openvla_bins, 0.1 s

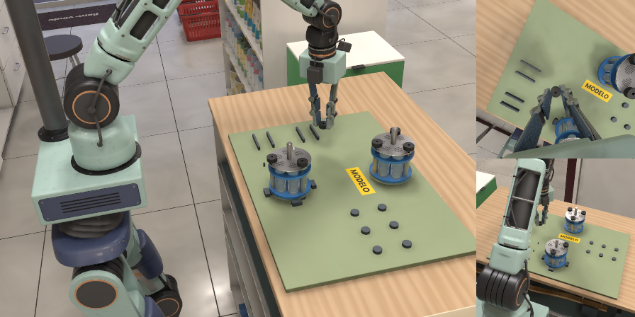R 214 -100 1389, 11 79 60, 84 26 -48, 23. Base. Camera 832, -7 -82 -56

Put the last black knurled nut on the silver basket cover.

117 132 114 128 121 123 25 128 128 128
